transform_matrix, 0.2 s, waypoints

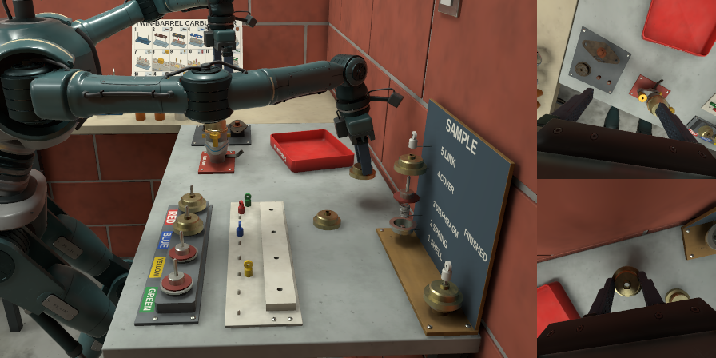R 681 -287 87, 24 -5 -97, -27 -96 -2, 42. L 466 120 205, 0 0 -100, 0 -100 0, 110. Base. Camera 186 -1189 504, 27 87 -41, 96 -29 0
right matrix: 0.934 -0.265 0.240 0.681 -0.262 -0.964 -0.047 -0.287 0.244 -0.019 -0.970 0.087; gripper: 0.042
left matrix: 1.000 0.001 0.000 0.466 0.001 -1.000 0.000 0.120 0.000 0.000 -1.000 0.205; gripper: 0.110
base: 0.000 0.000 0.000

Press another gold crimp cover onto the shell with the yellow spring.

right matrix: 0.934 -0.266 0.238 0.645 -0.262 -0.964 -0.046 -0.302 0.241 -0.019 -0.970 0.112; gripper: 0.032
left matrix: 1.000 0.001 0.000 0.465 0.001 -1.000 0.000 0.120 0.000 0.000 -1.000 0.205
